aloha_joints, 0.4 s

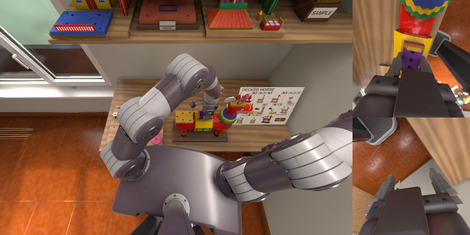R joints 57 25 42 109 11 3 -137, 218 -425 211, 2 -1 -100, 93 -36 2, 94. L joints -39 40 21 85 0 33 -41, 403 -93 272, 1 -1 -100, -99 -17 -1, 47. Torso joints 866. Base. Camera 5 8 962, 45 8 -89, 17 -99 0
[-0.687, 0.690, 0.367, 1.484, 0.000, 0.583, -0.713, 0.50, 0.989, 0.431, 0.740, 1.908, 0.200, 0.046, -2.393, 1.00, 0.866, 0.000, 0.000, 0.000]

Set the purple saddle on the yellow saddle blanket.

[-0.687, 0.714, 0.374, 1.473, 0.000, 0.566, -0.712, 0.47, 0.989, 0.431, 0.740, 1.908, 0.201, 0.046, -2.393, 1.00, 0.866, 0.000, 0.000, 0.000]
